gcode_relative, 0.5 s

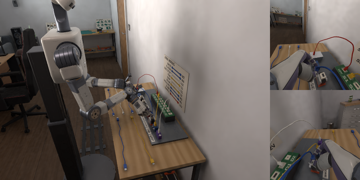R 525 -118 98, 71 -1 -70, -5 -100 -3, 3, tips 15 35 124, 16 60 125, 7 45 63, -10 43 56, -22 42 51. L 485 190 134, 71 0 -70, 0 -100 0, 4, tips 8 -32 124, 17 -58 125, 6 -45 62, -10 -43 56, -22 -42 51. Base. Camera 216 -1099 850, 17 86 -48, 98 -22 -4

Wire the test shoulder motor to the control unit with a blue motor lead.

T1 G91 G1 X-1.4 Y-0.1 Z-6.6 A-0.1 B0.2 C0.0 S0.0
T2 G91 G1 X0.1 Y0.3 Z0.3 A0.0 B0.0 C0.0 S0.0
